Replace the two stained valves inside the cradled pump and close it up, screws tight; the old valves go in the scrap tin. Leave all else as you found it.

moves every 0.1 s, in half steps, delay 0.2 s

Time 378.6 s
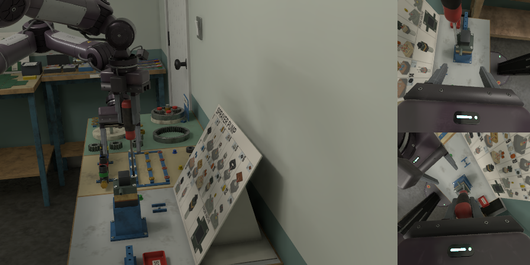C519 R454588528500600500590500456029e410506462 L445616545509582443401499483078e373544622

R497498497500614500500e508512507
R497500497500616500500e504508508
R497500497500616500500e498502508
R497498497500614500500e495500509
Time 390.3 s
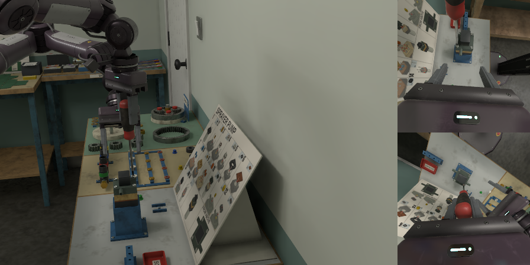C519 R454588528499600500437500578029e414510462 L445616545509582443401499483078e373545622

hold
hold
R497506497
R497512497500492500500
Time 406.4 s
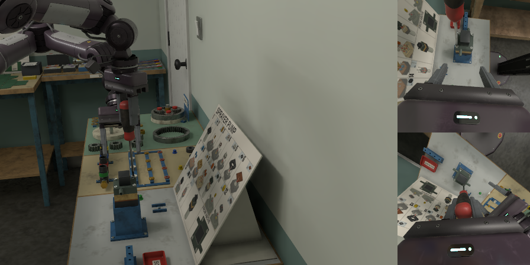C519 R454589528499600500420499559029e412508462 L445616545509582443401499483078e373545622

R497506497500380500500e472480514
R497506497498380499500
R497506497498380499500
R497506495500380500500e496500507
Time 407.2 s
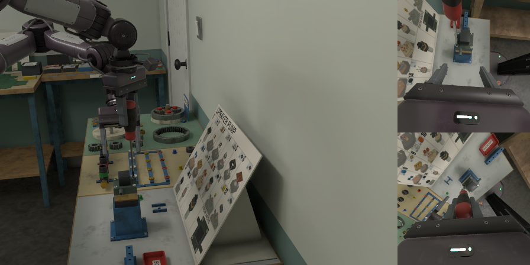C519 R454589528500600500460500408029e403502464 L445616545509582443401499483078e373545622

R497506497498380499500e504506506
R499506496498380499500e504506506
R499506496500380500500e503504505
R499506496500382500500e503504503
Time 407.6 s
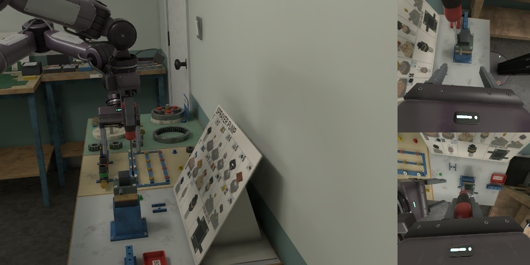C519 R454589528500600500546500411029e404501464 L445616545509582443401499483078e373544622

R497506495501382498500e503504505
R499506497501380498500e503504505
R499506497499380497500e502504507
R499506497499380497500e502504507
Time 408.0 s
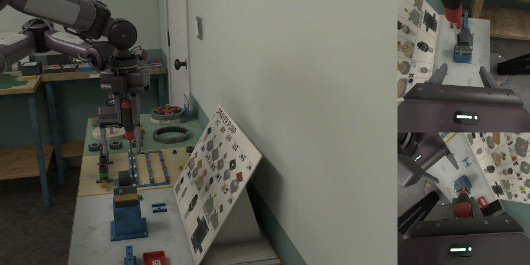C519 R454588528500600501598500480029e403501464 L445616545509582443401499483078e373545622

R499506496500380500500e503504505
R499506496500380500500e503504505
R499504497500388500500
R497494497500430500500
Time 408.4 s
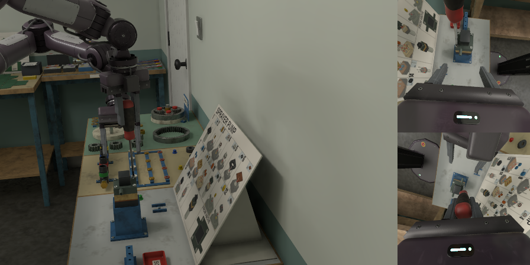C519 R454588528500600501576500564029e403501464 L445616545509582443401499483078e373545622

R497484497501482498500
R497476497501542498500
R497478497500588500500
R499482496500608500500
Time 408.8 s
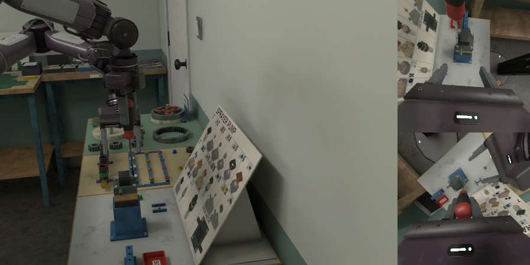C519 R454587528500600501535500594029e401500464 L445616545509582443401499483078e373545622

R499484497500610500500
R499484497500610500500
R497484497500610500500
R492488498500612500500
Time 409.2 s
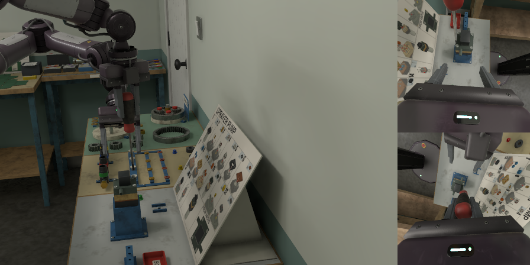C519 R455583528500600500589499545029e404501463 L445616545509582443401499483078e373545622

R489492496500612500500
R485496493500610500500
R481498494500610500500e510508495
R477500493500610500500e500498494
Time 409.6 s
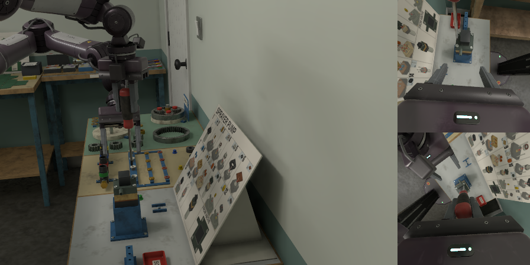C519 R454581528500600500593500463029e408505463 L445616545509582443401499483078e373545622

R475498494500610500500e498496493
R473498493500612500500e500498494
R475500494500612500500e498496493
R477500493500612500500e496494494
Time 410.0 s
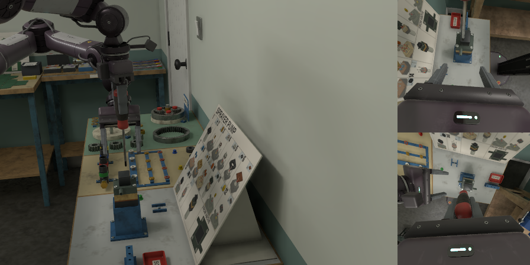C519 R450581527500600500535500406029e409505460 L445616545509582443401499483078e373545622

R479498493500612500500e497496497
R481498494500610500500e499498497
R485500495500610500500e498498499
R490504497500612500500e504504501
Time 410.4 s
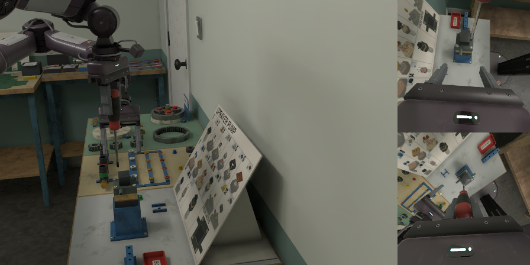C519 R445581526500600500462500408029e409503457 L445616545509582443401499483078e373545622

R495508496500612500500e508508502
R497512497500612500500e508508502
R499514497500612500500e508508502
R499514497500610500500e512512502
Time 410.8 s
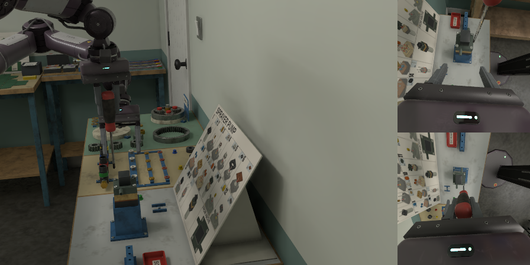C519 R443582526500600499406500467029e409503456 L445616545509582443401499483078e373545622

R497514497500612500500e513512500
R497512497500612500500e519518500
R497512497500604500500e519520500
R499510497502564501500e508510501
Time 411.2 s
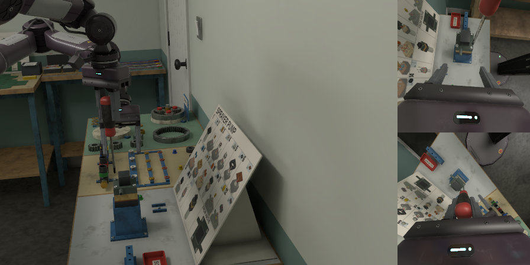C519 R443585526499600500418500558029e411505456 L445616545509582443401499483078e373544622

R499508497500522500500e499500504
R497504497501504498500e498500506
hold
hold
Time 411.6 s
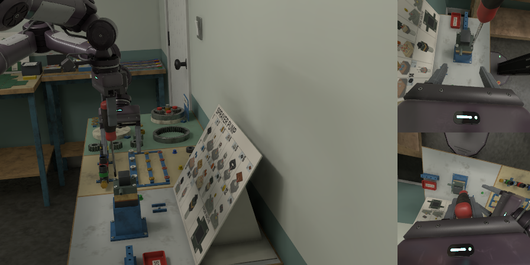C519 R443588526499600500455499590029e413507455 L445616545509582443401499483078e373544622

hold
hold
R498508499499500502500
R498514499499492502500
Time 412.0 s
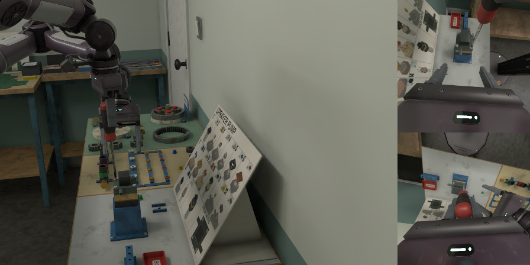C519 R443588526500600500456500590029e413507455 L445616545509582443401499483078e373545622

R498510499500450500500
R497508497500406500500e482484511
R499508497500386500500e475478511
R499508497500380500500e474480510
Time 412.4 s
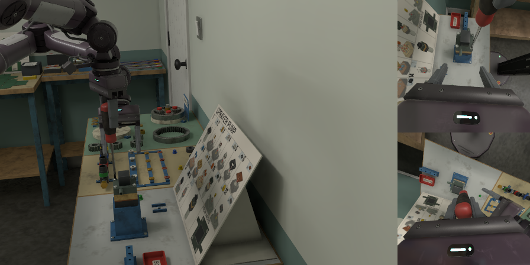C519 R443589526499600500443500582029e413507456 L445616545509582443401499483078e373545622

R499508497500380500500e471482512
R497508495500380500500e471482512
R497508495500380500500e471482512
R497506495500380500500e471482512
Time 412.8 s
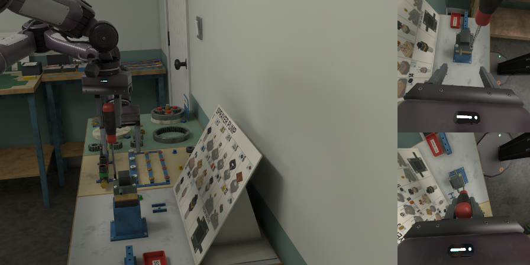C519 R443589526499600499400499509029e407502458 L445616545509582443401499483078e373545622

R497506497501380498500
R497506497501380498500e486494510
R499506496500380500500e500502506
R499506496500382500500e503504503
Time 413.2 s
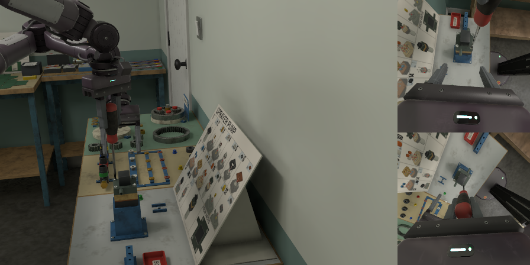C519 R443589526500600499440499420029e400497460 L445616545509582443401499483078e373544622

R499506496500382500500e506504502
R499506496501380498500e503504503
R499506496501380498500e501502504
R499506497501382498500e503502503
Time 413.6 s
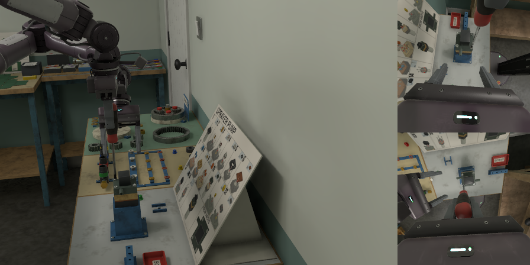C519 R443589526500600499513499401029e399497460 L445616545509582443401499483078e373545622

R499506497500382500500e503502503
R501506498502380501500e503502503
R499506496502380501500e502502501
R499506497503380499500e504504501
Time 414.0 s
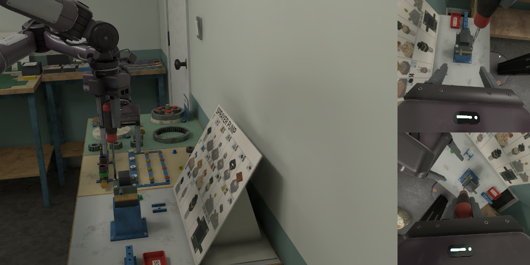C519 R443589526500600500591500458029e399497460 L445616545509582443401499483078e373544622

R499506497503380499500e506504502
R499506497503390499500e506504502
R499498497501430498500
R499492497501482498500
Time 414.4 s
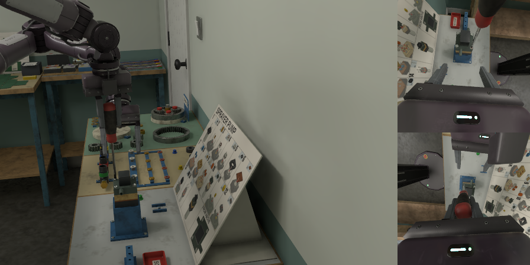C519 R443589526499600500590501544029e399497460 L445616545509582443401499483078e373545622

R498492499501544498500
R499494497501592498500
R497498497500610500500
R497498497500614500500
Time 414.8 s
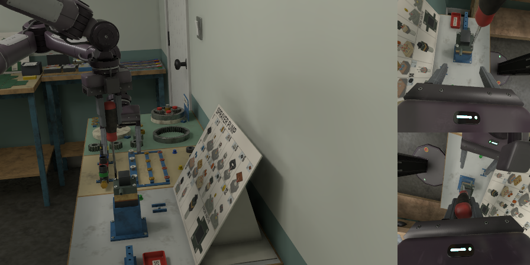C519 R443589526500600500592500540029e399497459 L445616545509582443401499483078e373545622

R497498497500614500500
R499498497500614500500
R499498497498614499500
R497498497498614499500
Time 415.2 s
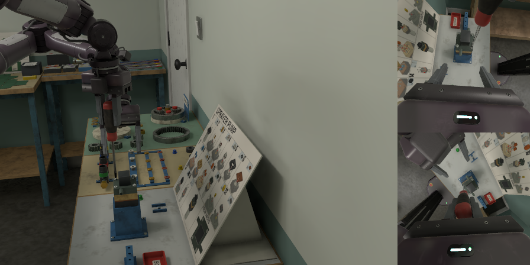C519 R443588526500600500590500456029e406501457 L445616545509582443401499483078e373545622

R497498497500614500500e523522501
R497500497500616500500
R497500497498614499500e511512506
R497498497498614499500e499502508
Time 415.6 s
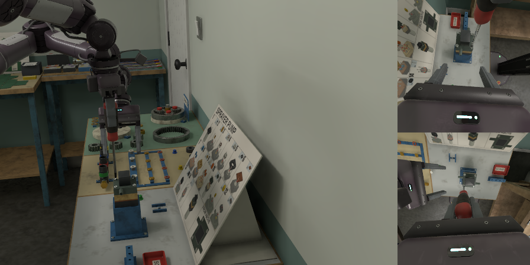C519 R443588526500600500524500403029e412506456 L445616545509582443401499483078e373545622

R496498499500614500500e496498507
R497500497501614498500e501502504
R497498495498616499500e503504505
R499498497500616500500e500502506
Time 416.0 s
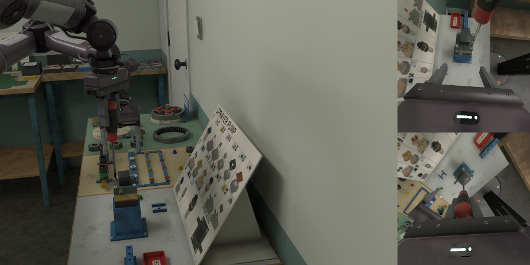C519 R443588526500600499442499419029e413507456 L445616545509582443401499483078e373545622

R498500499500614500500e498502506
R497500497500614500500e498500506
R497498497500616500500e503504503
R497498497500616500500e505506504
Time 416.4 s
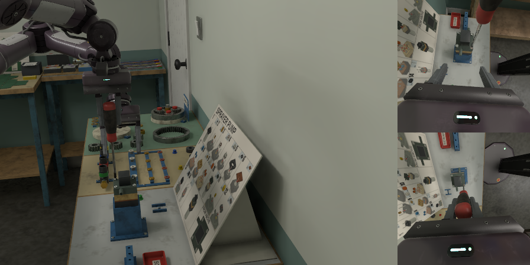C519 R443589526499600499402499482029e413507456 L445616545509582443401499483078e373545622

R497498497500616500500e503504505
R499500497500606500500e507508504
R499506497500566500500
R497512497500516500500
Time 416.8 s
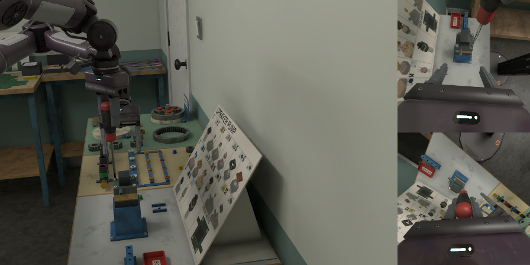C519 R443588526499600500430499571029e413507456 L445616545509582443401499483078e373545622

R497508497500456500500
R497506497500408500500
R497506497500386500500
R499506497500382500500
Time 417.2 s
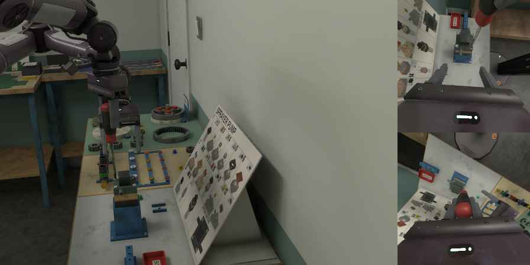C519 R443589526499600500427499568029e414508456 L445616545509582443401499483078e373545622

R499506497500382500500e475480511
R497506495500382500500
R497506495500382500500
R499506496500382500500e469482513
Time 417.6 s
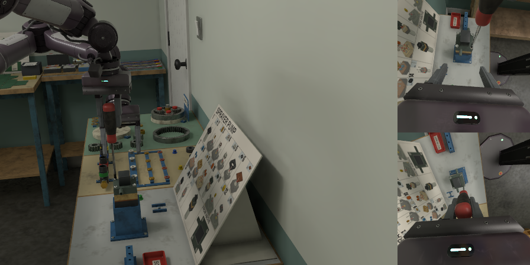C519 R443589526499600499401499488029e409503457 L445616545509582443401499483078e373545622

R499506496500384500500
R497506495501384498500
R497506497501382498500e484492512
R499506497500382500500e498500508
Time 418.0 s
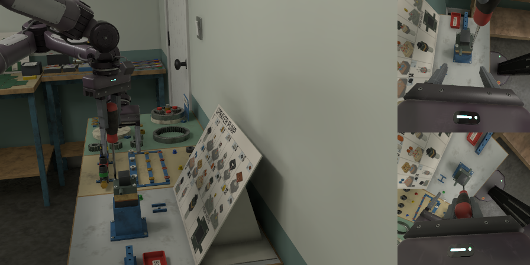C519 R443589526499600499436499423029e402499459 L445616545509582443401499483078e373545622

R499506496500382500500e503504505
R499506496500382500500e504502501
R499506496503382499500e504502501
R499506497503382499500e504504501
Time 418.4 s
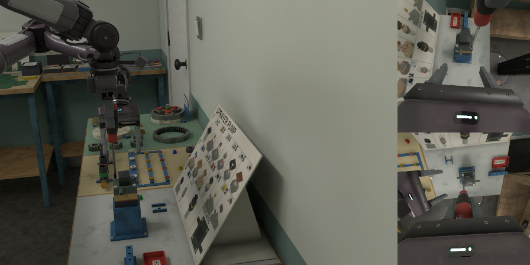C519 R443589526500600500528500404029e400497460 L445616545509582443401499483078e373545622

R499506497501382498500e505504504
R499506497501382498500e505504504
R499506497502382501500e503504503
R499506497502382501500e506504502
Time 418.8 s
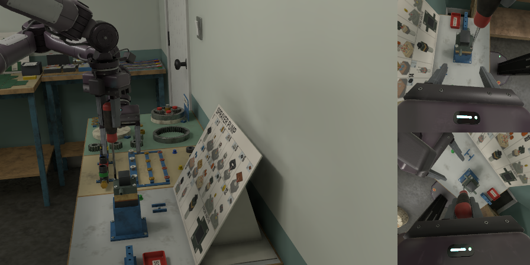C519 R443589526500600500592500461029e399497459 L445616545509582443401499483078e373545622

R499506497503382499500e508504502
R499506497503390499500e505504504
R499506497502430501500
R499506497500474500500
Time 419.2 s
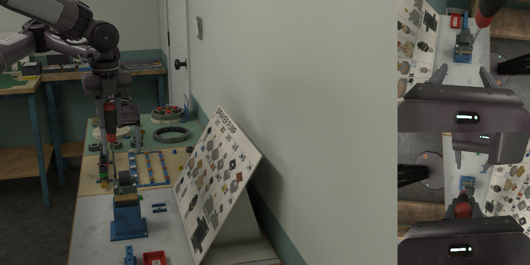C519 R443589526500600500590500544029e399497459 L445616545509582443401499483078e373544622

hold
hold
R497500497
R497494497503506499500
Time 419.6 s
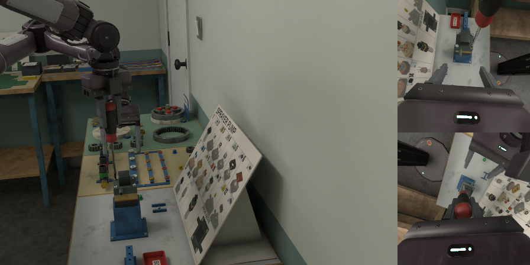C519 R443589526499600500579501561029e399497460 L445616545509582443401499483078e373545622

R499492497503546499500
R499494497500590500500
R497496497500610500500
R499498497500616500500
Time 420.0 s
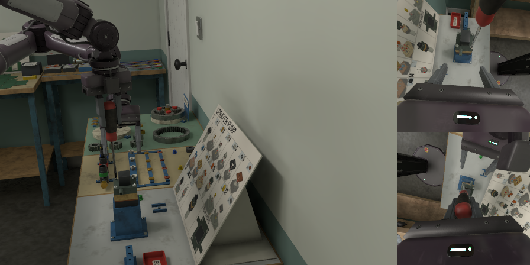C519 R443589526500600501587500549029e400497458 L445616545509582443401499483078e373545622

R499498497498616499500
R497498497498614499500
R496498499500614500500
R497498497500614500500
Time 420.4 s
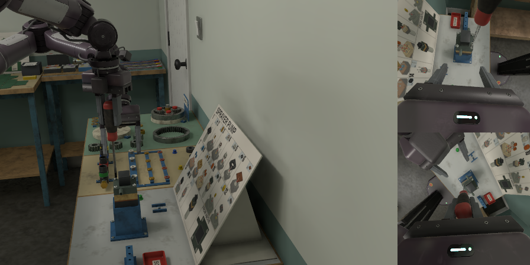C519 R443588526500600500590500456029e406501457 L445616545509582443401499483078e373545622

R497500495498614499500
R497500497498614499500e513514506
R498498499500616500500e499502508
R496498499501616498500e496498507
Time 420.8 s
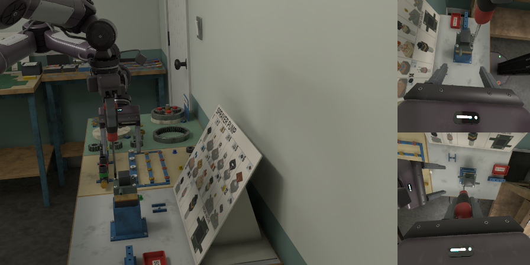C519 R443588526500600499524499403029e413507456 L445616545509582443401499483078e373545622

R497498497499614497500e502504507
R497498495500614500500e502504507
R499500497500614500500e500502506
R499500497500614500500e500502506
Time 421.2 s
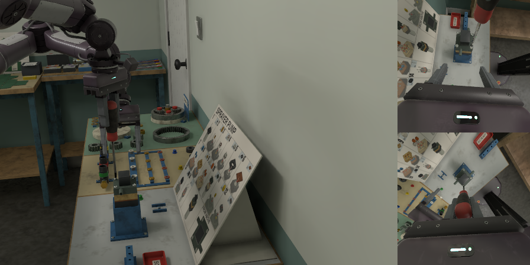C519 R443588526500600499441499419029e413507456 L445616545509582443401499483078e373545622

R497498497500616500500e501502504
R497498497500616500500e503504503
R497498497500614500500e501502504
R497500497500614500500e499500504
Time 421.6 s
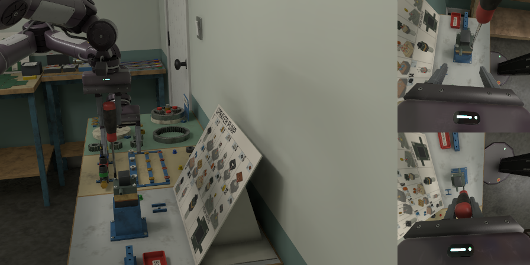C519 R443588526499600499400499493029e413507456 L445616545509582443401499483078e373545622

R497498497500614500500
R499498497500608500500
R499506497500568500500
R499512497500516500500
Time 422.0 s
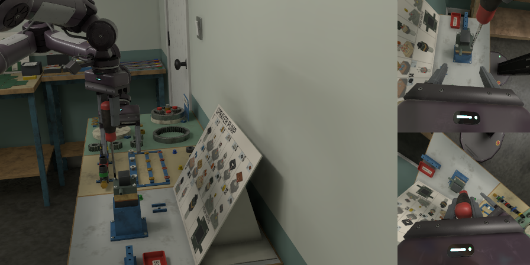C519 R443588526499600500423500564029e414508456 L445616545509582443401499483078e373545622

R497508497500454500500
R497506497500408500500e482484509
R497506497500388500500
R497506497500382500500
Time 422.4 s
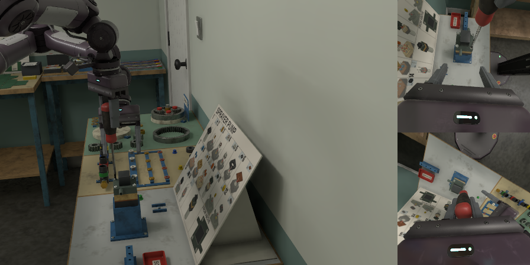C519 R443589526499600500427499568029e416510456 L445616545509582443401499483078e373544622

R497506497500380500500e473478512
R497506497500382500500
R497506497500382500500
R497506497500382500500e470480516
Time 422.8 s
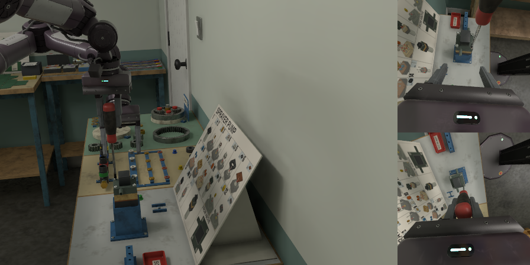C519 R443589526499600500401499488029e410504457 L445616545509582443401499483078e373545622

R497506497500382500500
R497506497500382500500
R497506495500382500500
R497506495501382498500e484492510
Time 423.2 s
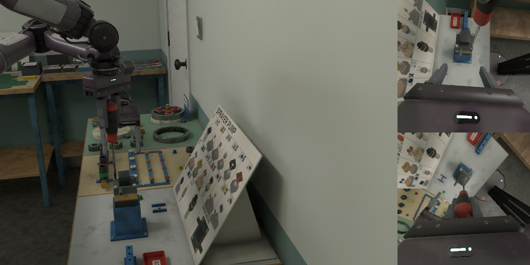C519 R443589526499600500436499423029e404500458 L445616545509582443401499483078e373545622

R497506495501382498500e494498506
R499506496500382500500e503504505
R499506496500382500500e504504506
R499506497500382500500e503502505
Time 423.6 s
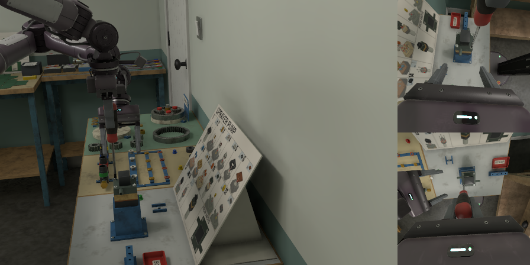C519 R443589526500600500529500404029e399497459 L445616545509582443401499483078e373545622

R499506497501382498500e501502504
R499506497501382498500e503504503
R499506496503382499500e506504502
R499506496502382501500e504502501
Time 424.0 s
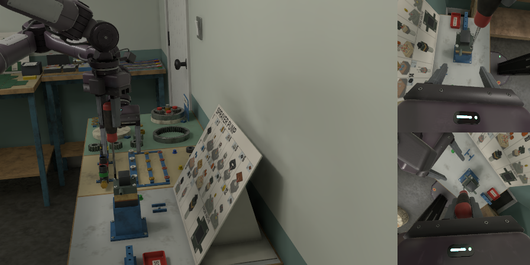C519 R443589526500600500592500461029e399497460 L445616545509582443401499483078e373544622

R499506497502382501500e503504503
R499506497501390498500e503504503
R499500497501430498500
R499494497502482501500
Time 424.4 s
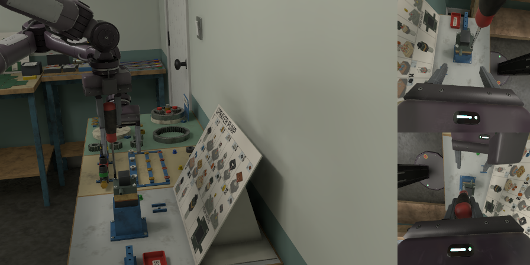C519 R443589526499600500590501544029e399497459 L445616545509582443401499483078e373545622

R499492497500542500500
R499492497501590498500
R497496497501610498500
R497498497500614500500
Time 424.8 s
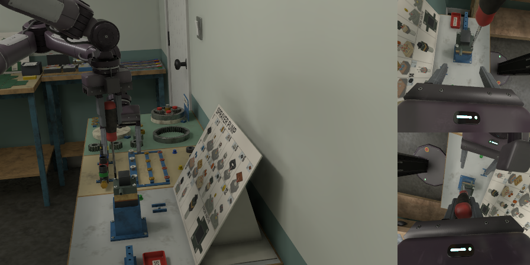C519 R443588526499600500587501549029e400497459 L445616545509582443401499483078e373545622

R497498497500614500500
R499500497500614500500
R499500497498616499500
R497498497498616499500e521520507
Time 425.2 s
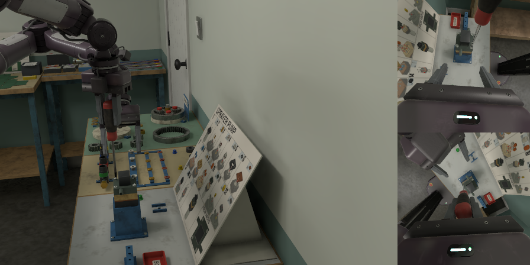C519 R443588526500600500590500456029e406501456 L445616545509582443401499483078e373545622

R496498499500614500500
R496498499501614498500e518518504
R497500497500614500500e506508506
R497498497500614500500e498500508
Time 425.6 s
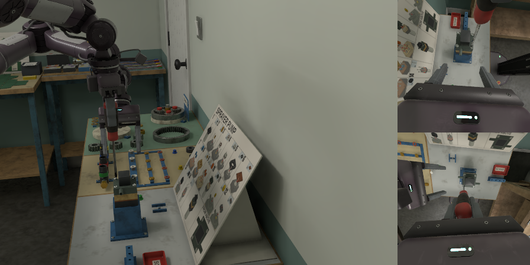C519 R443588526500600500524500403029e412506456 L445616545509582443401499483078e373545622

R497498497500614500500e499502508
R497498497498614499500e499504508
R497498497500616500500e499502508
R497500497500616500500e501500504
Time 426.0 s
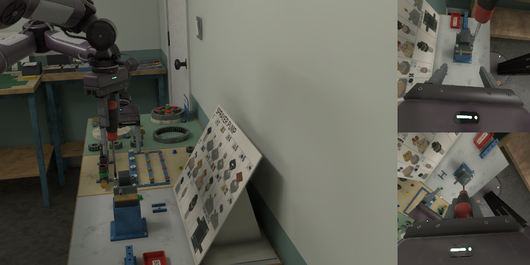C519 R443588526500600499442499419029e413507456 L445616545509582443401499483078e373545622

R499500497500616500500e501500504
R499498497500614500500e503504505
R497498497500614500500e503506505
R497498497500616500500e499502504
